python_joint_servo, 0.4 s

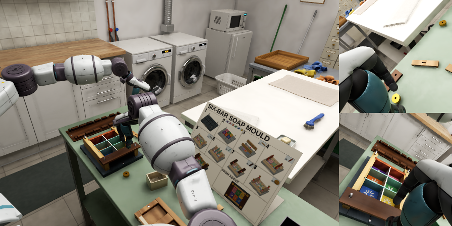R joints 129 55 -74 118 102 -68 -4, 645 -99 135, 0 0 -100, 37 93 0, 14, tips 22 34 153, 23 83 155, 9 54 93. L joints 141 29 -101 67 102 -54 0, 983 95 99, -1 0 -100, -81 59 1, 18, tips 21 -31 153, 23 -84 155, 8 -54 93. Torso joints 256. Base. Camera 116 -646 728, 72 46 -52, 56 -83 4
right.servo_j([2.256, 0.956, -1.283, 2.058, 1.781, -1.194, -0.070])
right.gripper.move(0.014)
right.move_thumb(0.022, 0.034, 0.153)
right.move_index(0.023, 0.083, 0.155)
right.move_middle(0.009, 0.054, 0.093)
left.servo_j([2.454, 0.512, -1.754, 1.164, 1.788, -0.950, 0.003])
left.gripper.move(0.018)
left.move_thumb(0.021, -0.031, 0.153)
left.move_index(0.023, -0.084, 0.155)
left.move_middle(0.008, -0.054, 0.093)
torso.move(0.256)
base.move(0.000, 0.000, 0.000)

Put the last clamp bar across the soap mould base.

right.servo_j([2.257, 0.956, -1.283, 2.058, 1.782, -1.194, -0.069])
right.move_thumb(0.022, 0.033, 0.153)
left.servo_j([2.440, 0.402, -1.793, 0.982, 1.735, -0.931, 0.132])
left.gripper.move(0.008)
left.move_thumb(0.021, -0.037, 0.153)
left.move_index(0.023, -0.079, 0.154)
left.move_middle(0.009, -0.054, 0.091)
